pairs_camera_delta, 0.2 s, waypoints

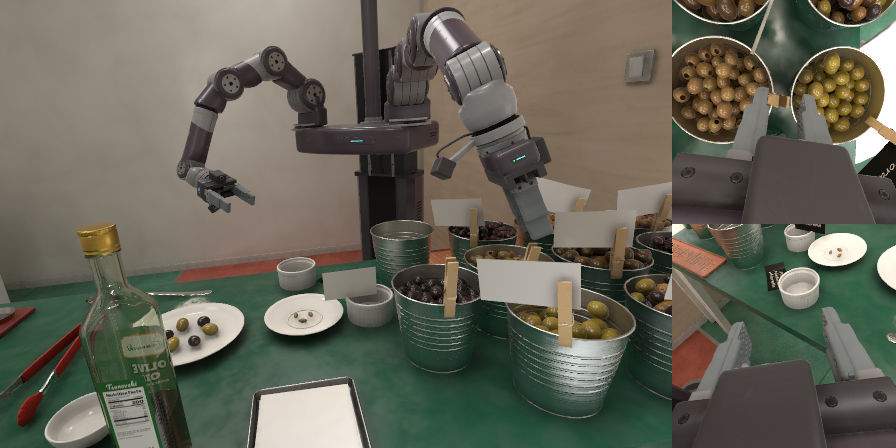R -257 -57 970, 76 45 -48, -63 28 -73, 68. L 281 1 520, 44 88 17, -12 25 -96, 29. Camera 376, -7 -95 -29

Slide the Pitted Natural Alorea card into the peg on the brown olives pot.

R: position x=+0 y=+0 z=+0 rotation rx=-0.1 ry=+0.0 rz=+0.0 | L: position x=+2 y=+8 z=+0 rotation rx=-0.2 ry=+0.2 rz=+0.0
